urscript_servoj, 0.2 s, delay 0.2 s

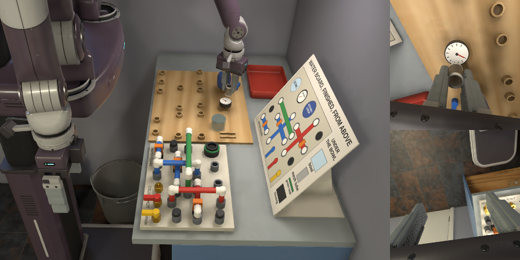R joints 80 15 16 147 -3 1 -77, 94 -380 247, 0 0 -100, 0 100 0, 94. L joints 7 46 44 64 -1 25 54, 478 240 89, 0 1 -100, -87 50 0, 23. Torso joints 927. Base. Camera 323 -905 828, 3 77 -63, 100 -1 4
servoj([1.3992, 0.2646, 0.2846, 2.5712, -0.0534, 0.0215, -1.3458]) # right
rq_move(0) # right
servoj([0.1163, 0.8096, 0.7728, 1.1207, -0.0171, 0.4365, 0.9455]) # left
rq_move(192) # left
set_torso([0.927])
set_base([0.000, 0.000, 0.0000])

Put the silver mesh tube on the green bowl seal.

servoj([1.3976, 0.2635, 0.2863, 2.5706, -0.0543, 0.0215, -1.3433]) # right
servoj([-0.1742, 0.6682, 0.8688, 1.2137, -0.0135, 0.4006, 1.2242]) # left
rq_move(254) # left
set_base([0.000, 0.000, 0.0003])
